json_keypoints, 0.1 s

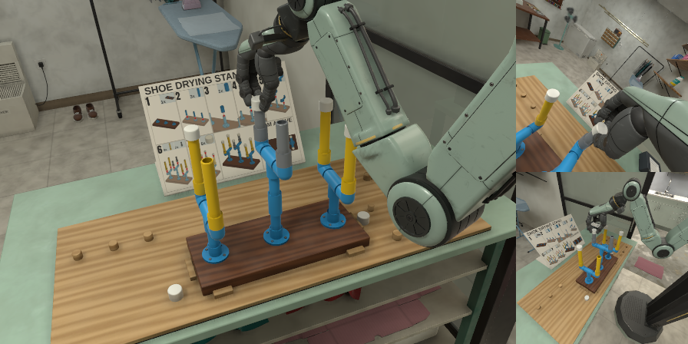R 614 83 346, 10 1 -100, 99 6 10, 16, tips 20 41 147, 33 75 150, 8 76 149, -13 51 67. Base. Camera -80 436 695, 75 -37 -55, -47 -88 -6
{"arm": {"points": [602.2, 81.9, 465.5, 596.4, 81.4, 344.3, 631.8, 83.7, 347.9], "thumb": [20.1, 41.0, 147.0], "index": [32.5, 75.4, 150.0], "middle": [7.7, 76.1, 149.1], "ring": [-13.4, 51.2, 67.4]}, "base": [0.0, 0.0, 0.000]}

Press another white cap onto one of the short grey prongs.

{"arm": {"points": [601.8, 81.0, 478.4, 602.9, 80.8, 358.0, 623.6, 82.2, 360.0], "thumb": [24.0, 73.9, 132.7], "index": [28.1, 54.8, 142.6], "middle": [7.1, 57.2, 140.9], "ring": [-13.5, 51.2, 67.3]}}
